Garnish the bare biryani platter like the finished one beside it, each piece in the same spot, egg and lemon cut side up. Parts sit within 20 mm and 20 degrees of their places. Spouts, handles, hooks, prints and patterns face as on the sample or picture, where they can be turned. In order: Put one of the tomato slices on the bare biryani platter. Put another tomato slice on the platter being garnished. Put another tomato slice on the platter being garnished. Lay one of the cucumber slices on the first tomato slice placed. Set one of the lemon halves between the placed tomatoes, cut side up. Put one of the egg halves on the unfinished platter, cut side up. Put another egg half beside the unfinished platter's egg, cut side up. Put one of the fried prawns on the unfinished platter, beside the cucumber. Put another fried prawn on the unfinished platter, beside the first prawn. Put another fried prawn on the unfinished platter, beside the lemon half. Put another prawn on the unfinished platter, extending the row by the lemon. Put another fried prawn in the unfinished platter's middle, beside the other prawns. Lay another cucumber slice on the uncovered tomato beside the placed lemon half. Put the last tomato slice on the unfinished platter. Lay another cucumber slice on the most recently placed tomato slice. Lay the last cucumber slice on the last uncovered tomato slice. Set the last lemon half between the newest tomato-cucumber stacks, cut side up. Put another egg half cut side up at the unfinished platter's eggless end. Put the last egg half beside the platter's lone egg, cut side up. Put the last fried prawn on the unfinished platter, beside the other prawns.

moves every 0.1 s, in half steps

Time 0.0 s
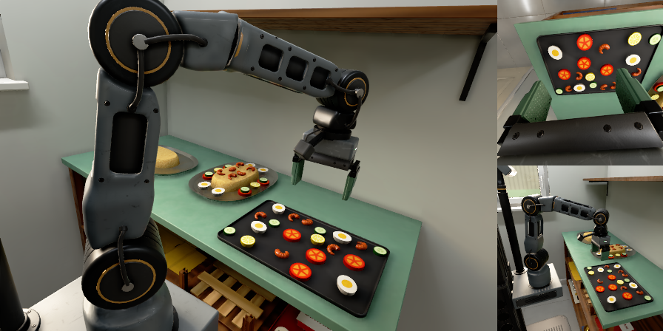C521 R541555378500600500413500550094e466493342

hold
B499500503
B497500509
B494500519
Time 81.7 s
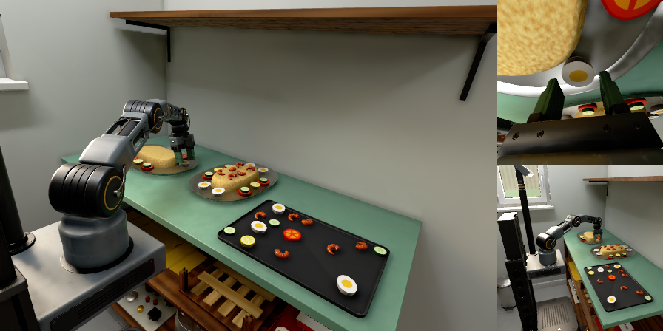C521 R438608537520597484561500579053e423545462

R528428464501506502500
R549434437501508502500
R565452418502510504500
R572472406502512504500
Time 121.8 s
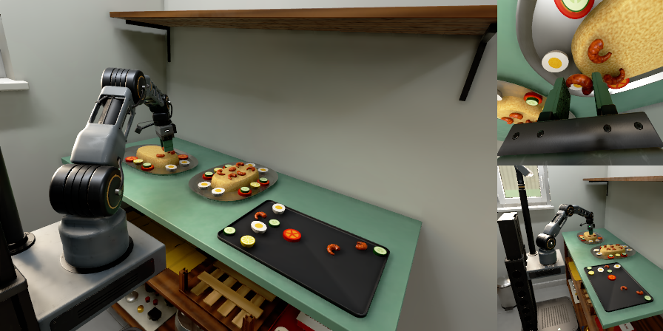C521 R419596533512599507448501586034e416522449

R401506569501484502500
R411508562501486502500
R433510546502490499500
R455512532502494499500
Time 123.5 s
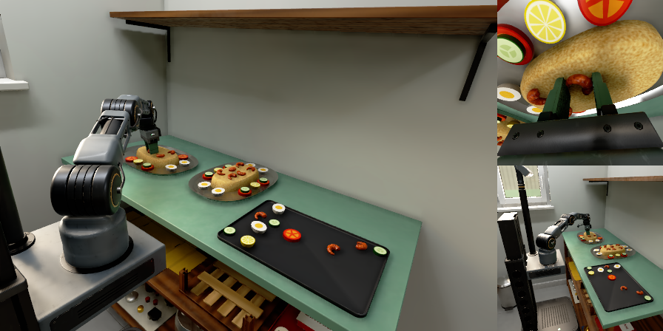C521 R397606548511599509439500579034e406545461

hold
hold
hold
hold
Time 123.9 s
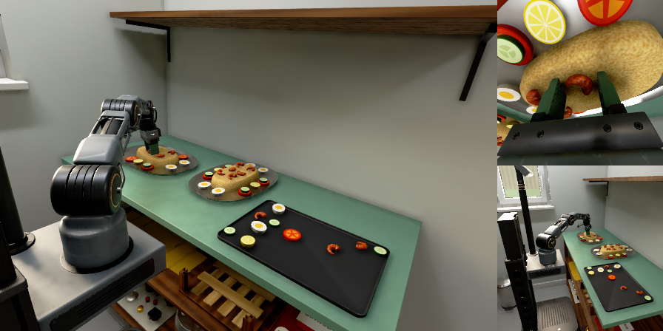C521 R398606548511599509438500579047e406545461

hold
hold
R500480500
R505462496
R530456478500502500500
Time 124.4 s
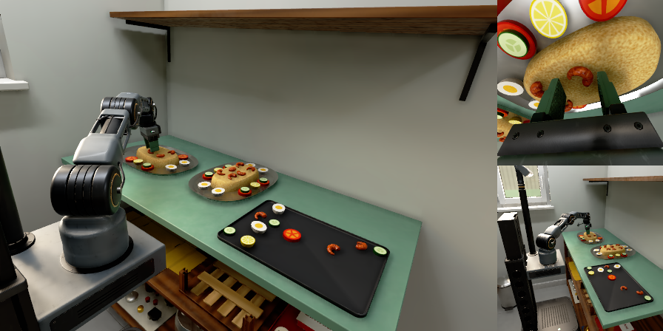C521 R398601548511599509438500579047e406544461

R561466459502504499497
R588478440501506497500
R601488430501508497500
R605496426501510497500
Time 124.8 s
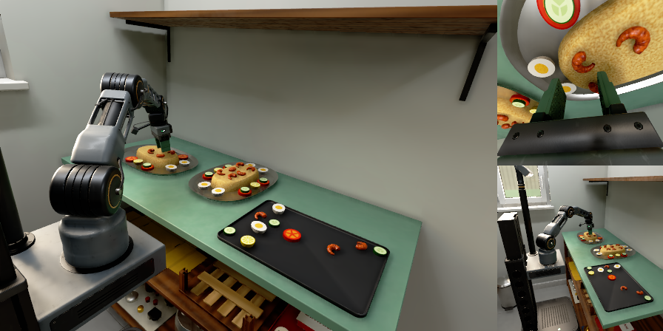C521 R414597538512599509442500581047e413525452

R607498425501512497500
R607500425500512496500
R607500425500514496500
R605500426500514496500
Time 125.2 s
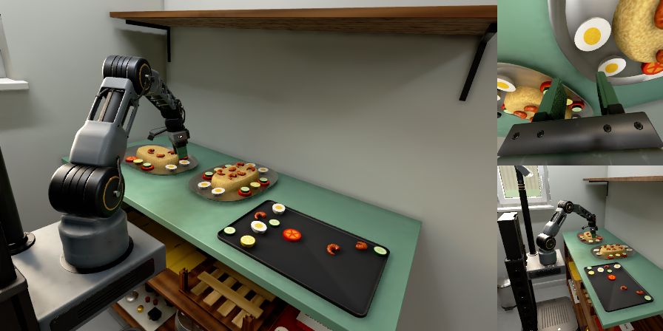C521 R439597520516598509450500587044e422513441

R605498426502514495500
R607498425502514495500
R607498425502516495500
R606500428500516496500
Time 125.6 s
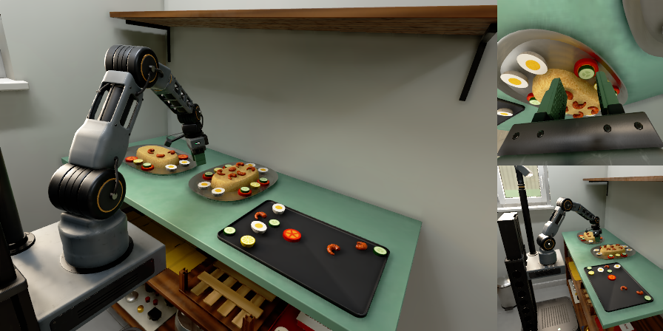C521 R461597505520598510460499592044e429507431

R606500428500516496500
R607498425501518493500
R607498425501518493500
R605498426501518493500
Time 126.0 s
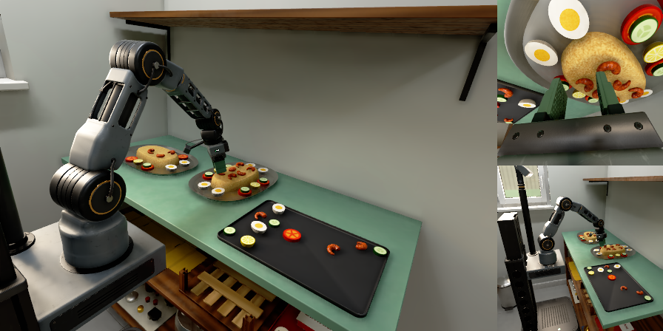C521 R483597490525597508471500596044e436504424

R608500427499518494500
R606498428500518496500
R607498425502518495500
R605498426501516493500
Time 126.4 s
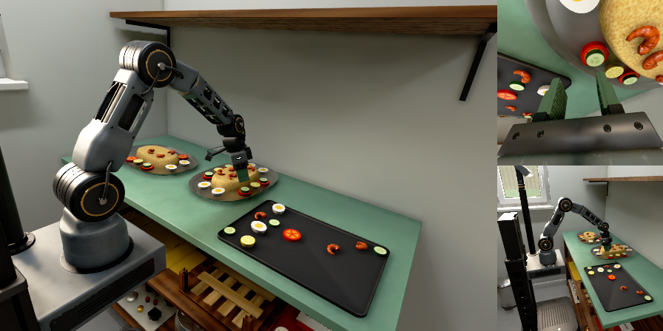C521 R505597475529596506484499599044e443504419

R607500425499516494500
R608500427499518494500
R610500426499518494500
R608498427499516494500
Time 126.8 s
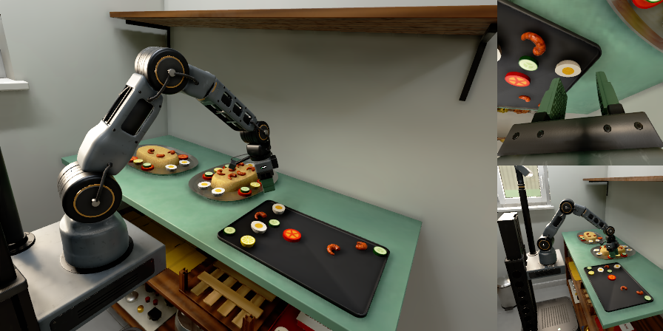C521 R525597461532595502494500600044e452506415

R608498427499516494500
R607498425499516494500
R607500425499516494500
R606500428499514494500
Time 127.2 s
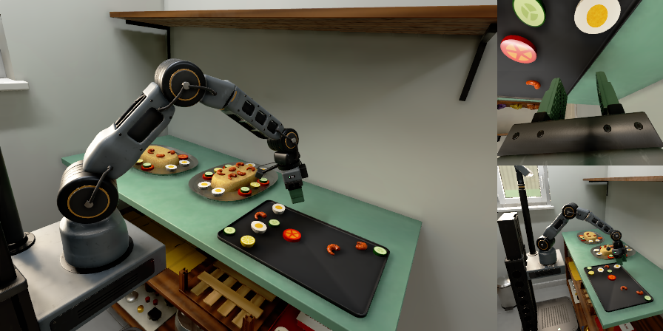C521 R550596444536593498507500600044e462511411

R606500428499514494500
R606500428499514494500
R608504427499514494500
R606510428498512496500
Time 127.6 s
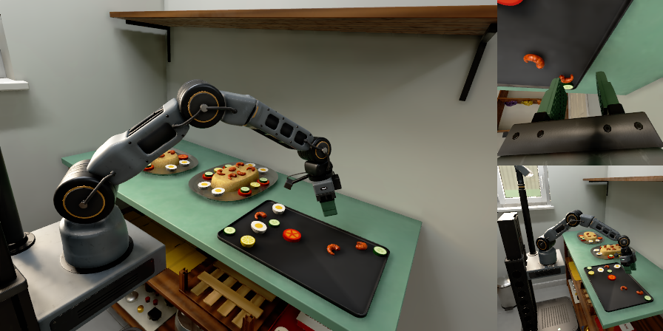C521 R572597429539592494516500599044e475521407

R604518429498510496500
R595532437500508496500
R580544448500508496500
R553548466498506496500
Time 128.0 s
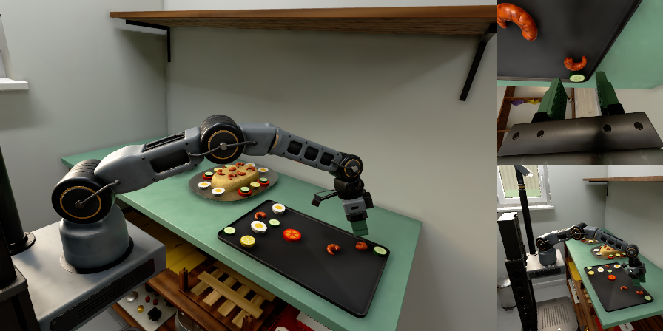C521 R590604416540591491523500597044e487540403

R528544484
R510526498499502498500
hold
hold
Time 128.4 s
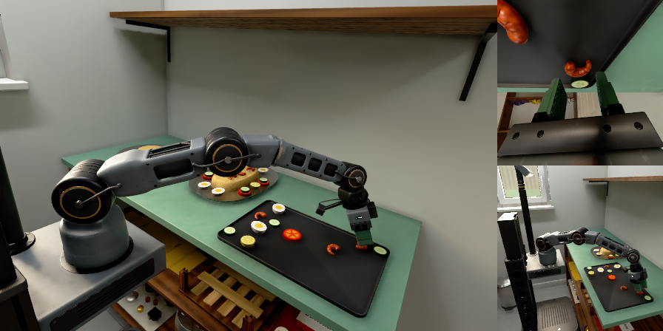C521 R592608415541591490524500597044e490547403

hold
hold
R508516499500496500500
R514530498500494500497
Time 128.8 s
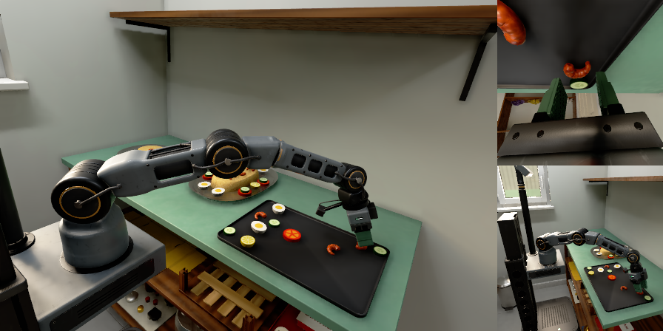C521 R593610415541591490522500597044e491548403

R515534495
R510522498
R504510498500500500497
hold
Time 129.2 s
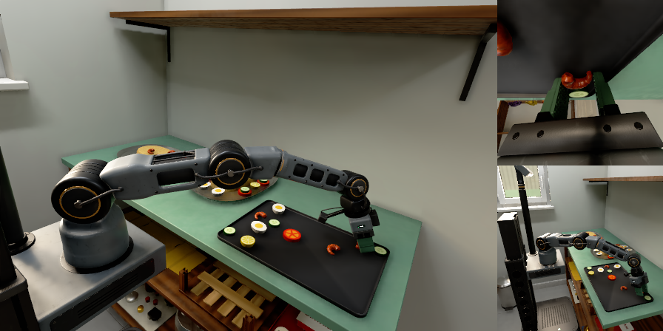C521 R595614414541591491521500598038e493555402

R500500500500500500497
R500500500
hold
R500500500500500500497
R500496500
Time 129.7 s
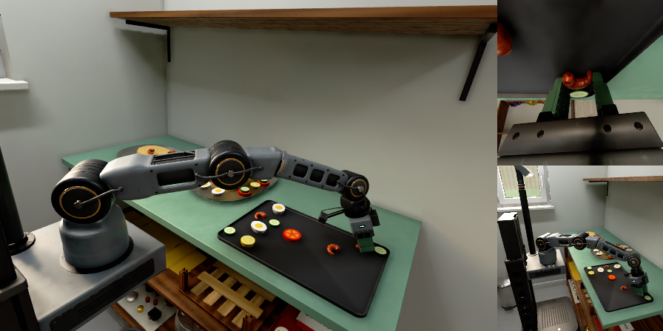C521 R595614414541591491521500598035e493555402

R500480500500500500496
R497458503500498500509
R482434514500496500509
R462420527500492500500
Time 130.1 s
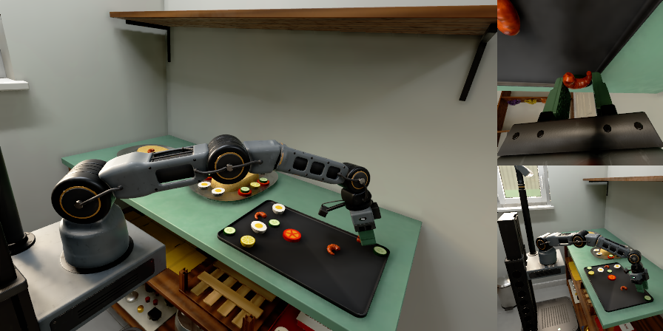C521 R594607415541591491520500598033e491549402

R434426548500488500500
R412448564500486500500
R398472572500486500500
R393488575501484502500
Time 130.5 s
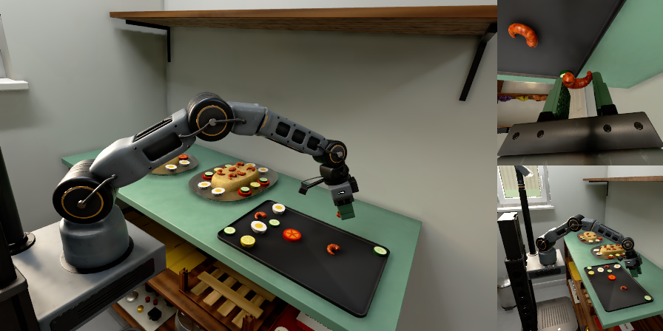C521 R577595427543590495511500599034e478525406

R393498575501482502500
R394500576501480502500
R394500576501480502500
R394502576499480503500
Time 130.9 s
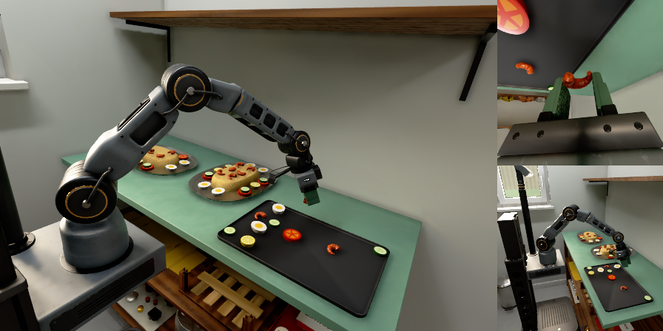C521 R558594441543590501499500600034e465512410

R392502577498478501500
R393502579500476500500
R394500578501476502500
R394502578501476502500
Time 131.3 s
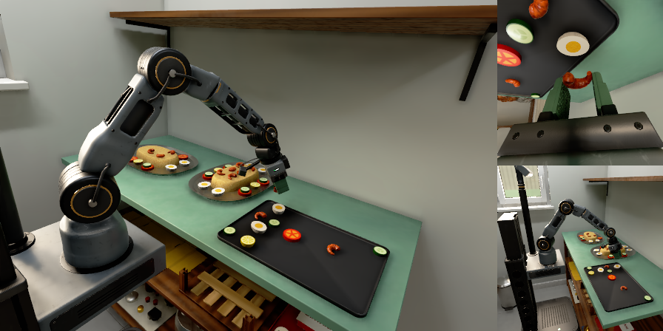C521 R533594458542590508481500598034e453505413

R393502579501476502500
R392502577500474500500
R394500576500474500500
R394500578501474502500
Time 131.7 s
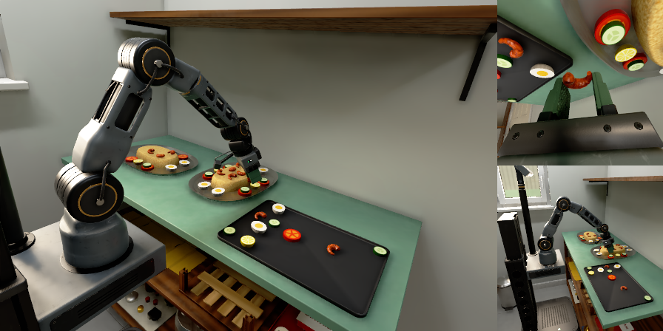C521 R510594474540590515464500593034e443502415

R394502578501474502500
R393502579500474500500
R393502579500474500500
R393500579501474502500
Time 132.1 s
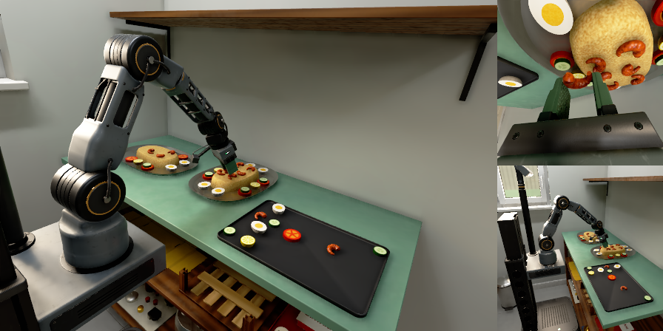C521 R488595490537590522448500585034e435501418

R393500579499474503500
R393500579500474500500
R391502580500474500500
R393502579501476502500
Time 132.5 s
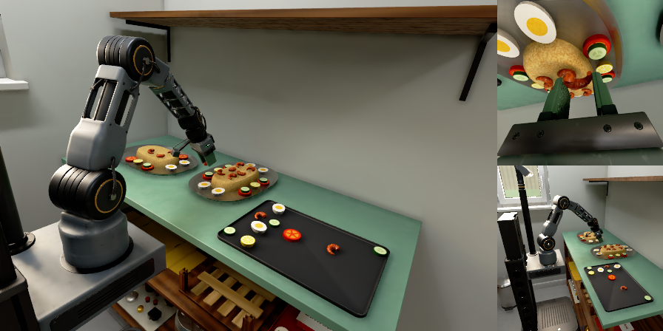C521 R465594505532590528433501574034e429502424

R392500577501476502500
R392500577500476500500
R392500577500476500500
R393502579501478502500
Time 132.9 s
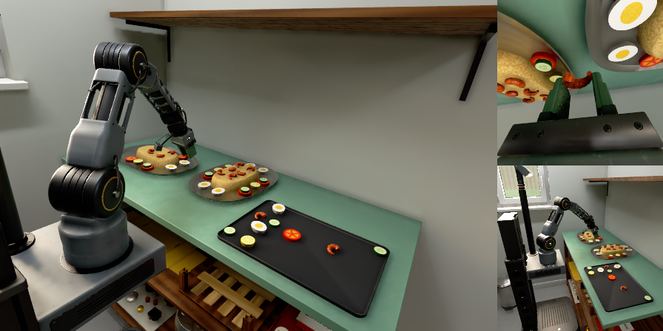C521 R443594521527591533421501562034e422506432

R394502576501478502500
R392500577500480500500
R392500577500480500500
R394500576501482502500
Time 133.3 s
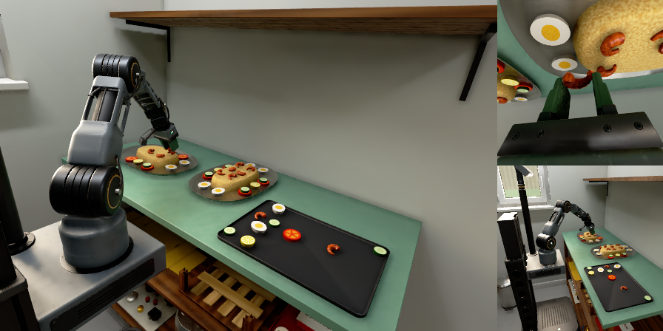C521 R420595537522591536413501550034e414514442

R393502575501482502500
R393502575502484499500
R400506571502486499500
R410508565501488502500
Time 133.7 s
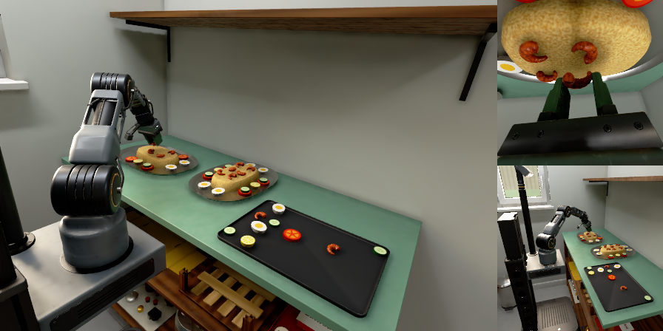C521 R401595550518591538409501541034e405528452

R432510549501492502500
R453512533500494500500
R479508516
hold
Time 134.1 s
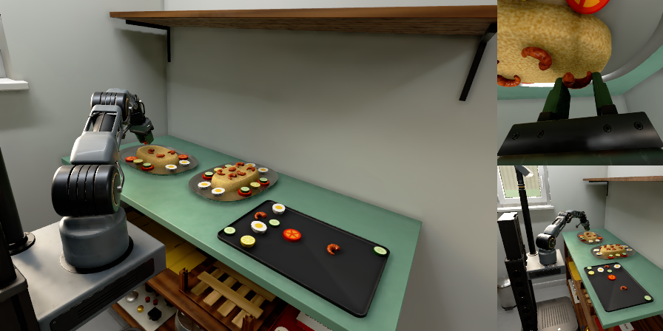C521 R388597559515591539406501535034e400540458

R500498500503500501500
hold
hold
R502514499
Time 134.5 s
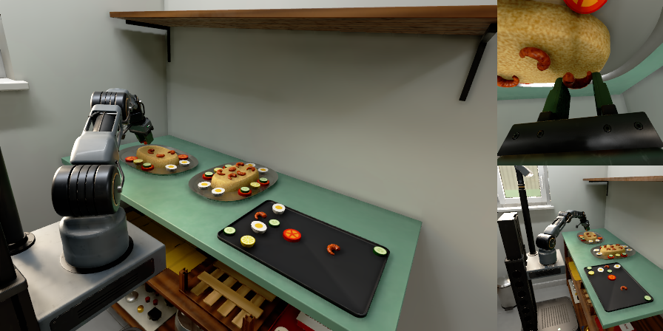C521 R387597559515591540406500535034e400540458

R502528499
R500536500
R500530500
R500520500
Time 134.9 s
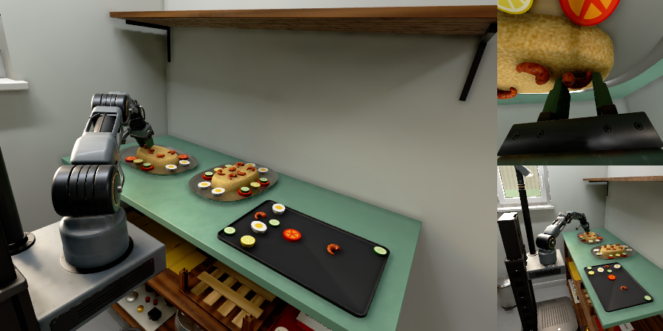C521 R387603559515591540406500535034e400541459

R500510500500500500511
hold
hold
hold
